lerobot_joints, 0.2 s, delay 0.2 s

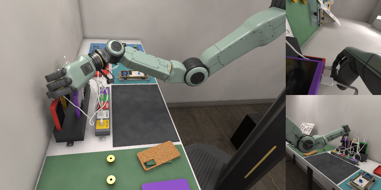R joints -43 39 70 61 -51 -120, 579 667 194, 59 71 -39, -67 70 26, 0, tips 21 49 128, 26 62 130, 8 54 76, -14 52 68. Torso joints 623. Base. Camera 108 832 532, 44 -66 -61, -79 -61 9
{"j1.pos": -42.7, "j2.pos": 39.2, "j3.pos": 69.6, "j4.pos": 60.8, "j5.pos": -51.1, "j6.pos": -120.1, "grip.pos": 0, "thumb_x.pos": 21.4, "thumb_y.pos": 49.4, "thumb_z.pos": 127.9, "index_x.pos": 26.4, "index_y.pos": 61.8, "index_z.pos": 130.4, "middle_x.pos": 8.3, "middle_y.pos": 54.0, "middle_z.pos": 75.8, "ring_x.pos": -13.6, "ring_y.pos": 52.1, "ring_z.pos": 67.7, "t1.pos": 622.8, "forward.pos": 0.0, "left.pos": 0.0, "turn_left.pos": 0.0}

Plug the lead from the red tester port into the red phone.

{"j1.pos": -42.7, "j2.pos": 39.1, "j3.pos": 68.5, "j4.pos": 61.5, "j5.pos": -50.7, "j6.pos": -121.3, "grip.pos": 0, "thumb_x.pos": 24.0, "thumb_y.pos": 61.0, "thumb_z.pos": 122.0, "index_x.pos": 27.6, "index_y.pos": 49.0, "index_z.pos": 122.2, "middle_x.pos": 8.3, "middle_y.pos": 53.8, "middle_z.pos": 76.4, "ring_x.pos": -13.6, "ring_y.pos": 52.2, "ring_z.pos": 67.7, "t1.pos": 622.4, "forward.pos": -0.2, "left.pos": 0.0, "turn_left.pos": 0.0}
